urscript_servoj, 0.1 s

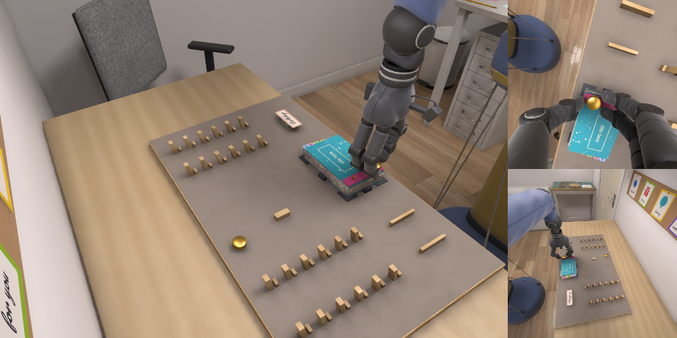R joints 108 28 -105 114 -78 11 162, 675 -58 73, 1 0 -100, 97 24 1, 28, tips 0 -26 177, 15 25 178, -15 25 179. Torso joints 618. Base. Camera 1160 328 571, -35 -66 -67, -87 50 -3
servoj([1.8791, 0.4817, -1.8242, 1.9902, -1.3661, 0.1941, 2.8274])
rq_move(208)
set_thumb([0.000, -0.026, 0.177])
set_index([0.015, 0.025, 0.178])
set_middle([-0.015, 0.025, 0.179])
set_torso([0.618])
set_base([0.000, 0.000, 0.0000])

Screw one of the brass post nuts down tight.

servoj([1.8845, 0.4809, -1.8291, 1.9900, -1.3611, 0.1979, 2.7661])
